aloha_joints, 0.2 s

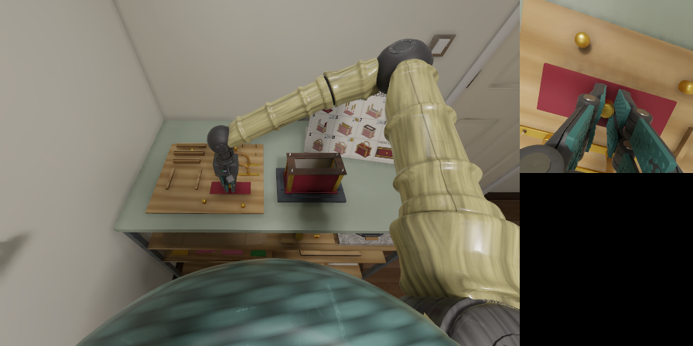R joints 100 25 62 113 89 64 96, 619 17 63, 0 0 -100, 17 99 0, 14. Torso joints 705. Base. Head -10 51. Camera 126 -13 728, 62 -11 -78, -17 -99 0
[1.753, 0.436, 1.075, 1.975, 1.559, 1.123, 1.674, 0.12, 0.705, 0.000, 0.000, 0.000, -0.173, 0.889]

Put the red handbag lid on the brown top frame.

[1.812, 0.479, 1.118, 2.010, 1.625, 1.177, 1.644, 0.00, 0.704, 0.000, 0.000, 0.000, -0.173, 0.889]
